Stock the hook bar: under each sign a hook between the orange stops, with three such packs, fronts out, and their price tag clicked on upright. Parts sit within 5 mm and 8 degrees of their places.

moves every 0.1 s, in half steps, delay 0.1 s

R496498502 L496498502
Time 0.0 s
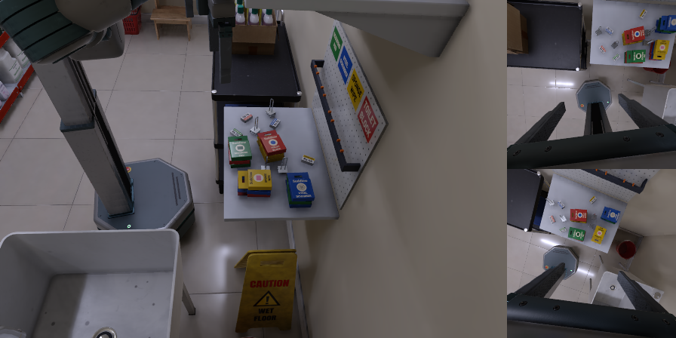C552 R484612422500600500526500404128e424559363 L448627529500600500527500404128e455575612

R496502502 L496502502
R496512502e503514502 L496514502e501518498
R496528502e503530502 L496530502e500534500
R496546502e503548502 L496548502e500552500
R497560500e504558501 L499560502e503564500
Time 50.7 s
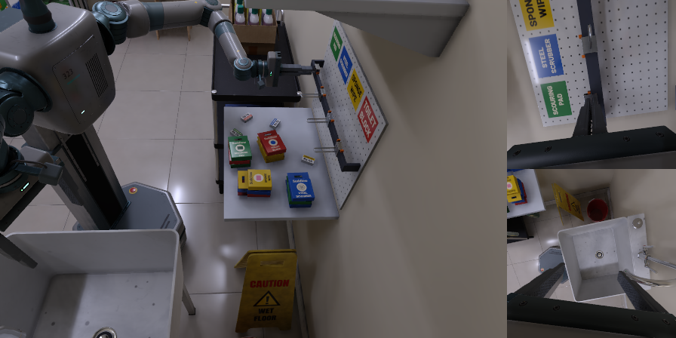C552 R411643321500600500472500404128e329590302 L566675517600500506500600500003e459656586

L499520502
L498514503
L499510502
hold
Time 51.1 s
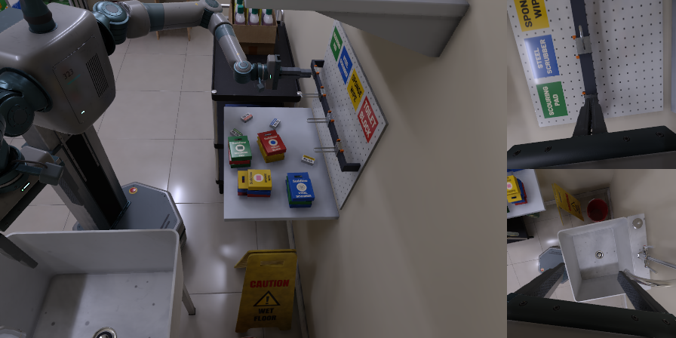C552 R411643321500600500472500404128e329590302 L566678517600500506500600500003e459657585

hold
hold
L499500502500500500523
hold
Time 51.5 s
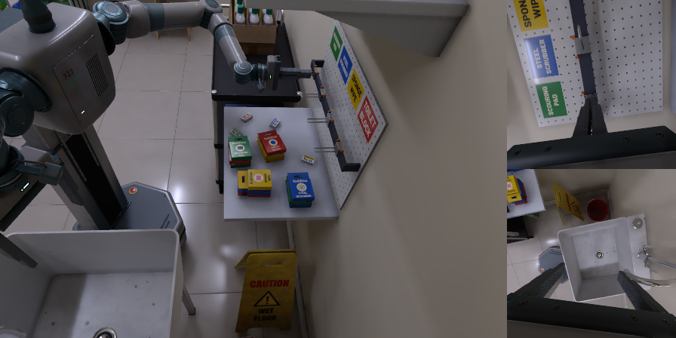C552 R411643321500600500472500404128e329590302 L566678517600500506500600500004e459657585

hold
hold
L493498499
L487498500
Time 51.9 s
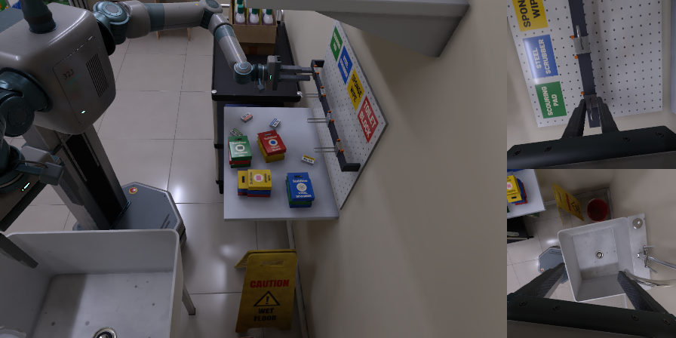C552 R411643321500600500472500404128e329590302 L566678517600500506500600500026e459657585

L471498495501500506500
L451500487497500513500
L437500471494498531500
L429502454488498551500e517462491
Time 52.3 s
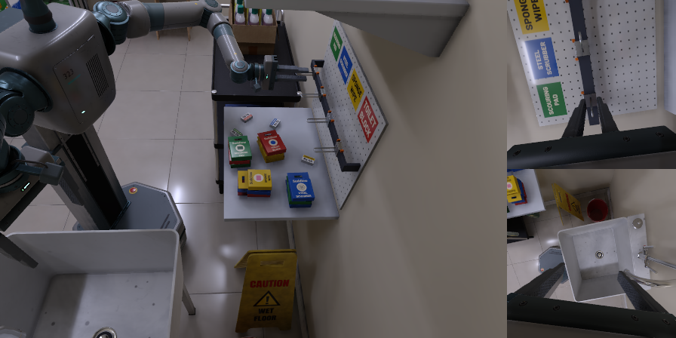C552 R411643321500600500472500404128e329590302 L560679515600506506494600499026e458656587

L427506438484496569500e534448479
L428516426481496582500e548456459
L429532419482494588522e559474437
L429560409480492594500e569486419
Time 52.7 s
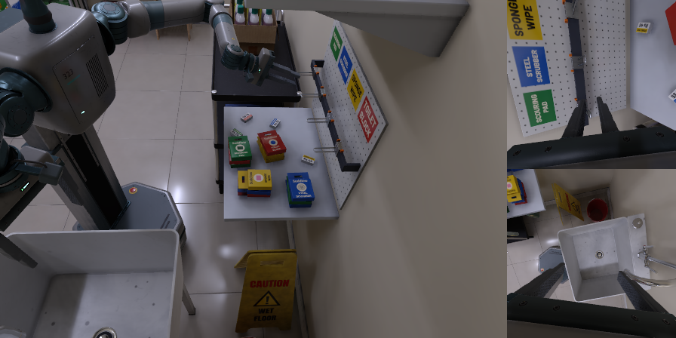C552 R411643321500600500472500404128e329590302 L549681505589546506455589489041e464650582

L427588402481490599540
L428612395481488602534
L430618389483486603518
L437616382486486599500
